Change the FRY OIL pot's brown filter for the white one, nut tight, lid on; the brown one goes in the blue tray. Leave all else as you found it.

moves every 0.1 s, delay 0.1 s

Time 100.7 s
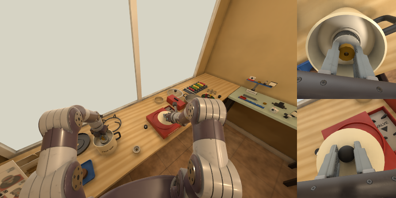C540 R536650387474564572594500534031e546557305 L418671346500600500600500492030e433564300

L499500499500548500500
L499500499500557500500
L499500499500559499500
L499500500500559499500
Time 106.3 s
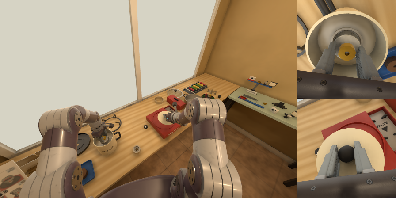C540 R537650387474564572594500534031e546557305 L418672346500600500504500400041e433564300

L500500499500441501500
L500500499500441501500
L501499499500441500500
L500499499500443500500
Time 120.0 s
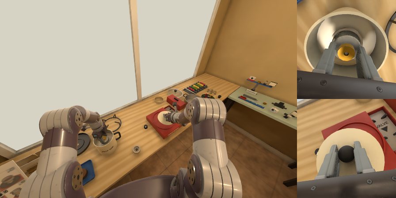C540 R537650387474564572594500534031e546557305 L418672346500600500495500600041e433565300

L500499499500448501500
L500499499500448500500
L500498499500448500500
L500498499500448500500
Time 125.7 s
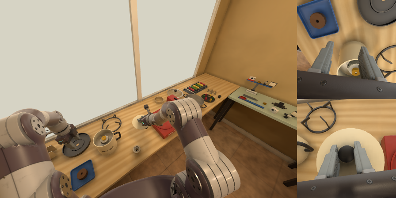C540 R485651376446564554571500571031e529558306 L388650325501600500483500598050e423553281

R442501486500486501500 L476499483499492501500
R442501487500487501500 L488499491499495501500
R442500487500488501500 L496499497
R442500486500488501500
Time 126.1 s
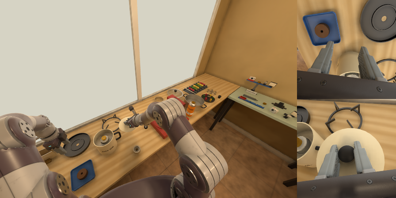C540 R459652371436564543556500583031e519562308 L378650318501600500470500595050e419553278

R443500486501488501500 L501499499
R445500487501490501500
R448500489500491500500
R457499490500493500500
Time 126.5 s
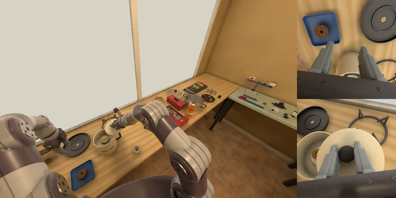C540 R431653365430564531540500592031e507566310 L377650318500600500470500595050e419553278

R469498493500495501500
R484498496
R496498498
hold
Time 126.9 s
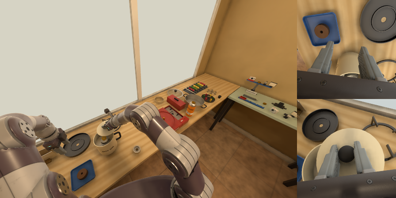C540 R420653362428564526534500594031e499570311 L377650318500600500470500595050e419553278

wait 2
R501499499
R502499499
L502498499
hold
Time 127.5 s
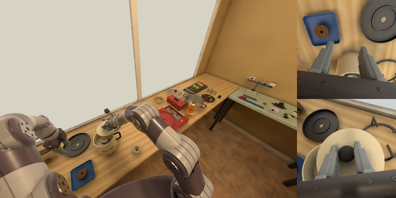C540 R420653362428564526534500594031e499570311 L377650318500600500470500595050e419553278

hold
hold
R498500486
R495502473
R494503468 L501499499
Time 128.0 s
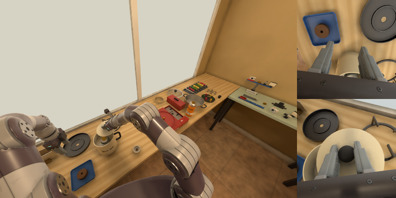C540 R419653360428564526534500594031e499570309 L377650318500600500470500595050e419553278

R495505468500499500500
R497509478
R499513490
R500514497
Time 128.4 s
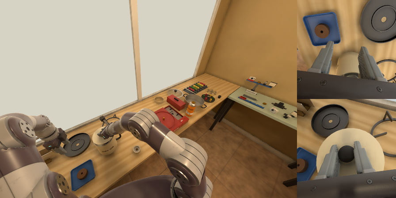C540 R417656348427564526534500594031e498571303 L377650318500600500470500595050e419553279

R501512498
R502507498
hold
hold
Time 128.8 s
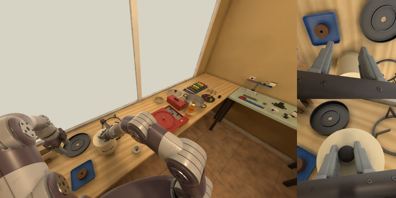C540 R416661348427563526534500594031e497574303 L377650318500600500470500595050e419553278

hold
R502502499500500499539
hold
hold
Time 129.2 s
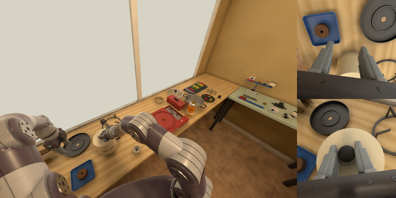C540 R416661348428564526534500594049e497575304 L377650318500600500470500595050e418553278

hold
R502497499
R508491496
R516483494
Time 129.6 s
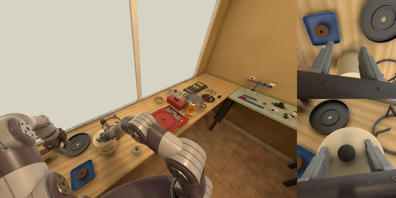C540 R417661347428564526534500594070e497574303 L377650318500600500470500595050e419553278

R523475491
R528470490
R528470490
R525473490
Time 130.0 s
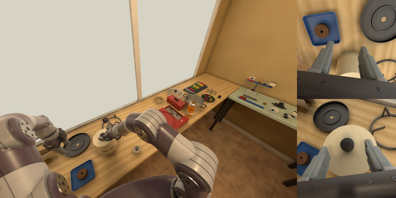C540 R425652344428564526534500594070e505565299 L377650318500600500470500595050e419553278

R520478492
R515484494
R508491497
hold
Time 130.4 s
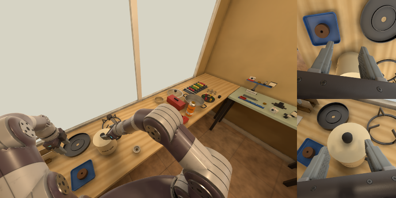C540 R434642341428564526534500594070e513556295 L377650318500600500470500595050e418553279

R502499499
hold
hold
R501499499
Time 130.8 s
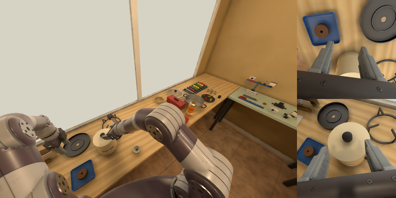C540 R434642341428564526534500594070e513556294 L377650318500600500470500595050e418553278

hold
hold
hold
hold
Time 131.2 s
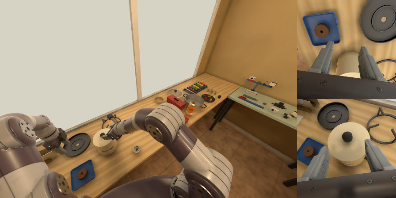C540 R434642341428564526534500594070e513556294 L377650318500600500470500595050e418553278

hold
hold
hold
hold
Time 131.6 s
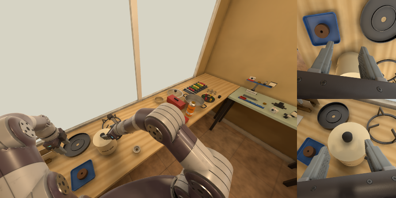C540 R434642341428564526534500594070e513556294 L377650318500600500470500595050e418553278

done
